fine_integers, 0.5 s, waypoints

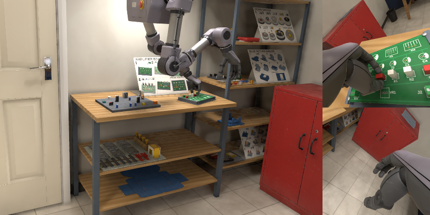R 313 -288 283, -21 -5 -98, 98 0 -21, 60, tips 15 9 125, 24 84 126, 5 84 125, -14 85 122, -36 84 110. L 537 268 41, 4 -5 -100, -68 73 -6, 6, tips 15 -31 124, 22 -62 126, 5 -44 74, -11 -40 66, -27 -38 59. Base. Camera -836 -1557 564, 49 83 -27, 87 -50 6
31303,-28753,28341,-21298,-21391,2824,6001,1531,921,12455,2388,8422,12566,500,8422,12528,-1417,8481,12172,-3590,8441,10953,53681,26776,4136,-11500,29046,-986,648,1475,-3123,12429,2176,-6191,12584,500,-4352,7382,-1132,-4014,6556,-2715,-3807,5881,0,0,0

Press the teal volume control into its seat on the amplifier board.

31334,-28678,28336,-21300,-21393,2805,6022,1538,883,12451,2399,8439,12567,500,8365,12527,-1464,8550,12173,-3578,8433,10967,53156,26968,9010,-11300,29091,-899,1409,1477,-2568,12474,2175,-6685,12584,500,-4385,7325,-1152,-4008,6526,-2749,-3826,5844,-19,-7,2
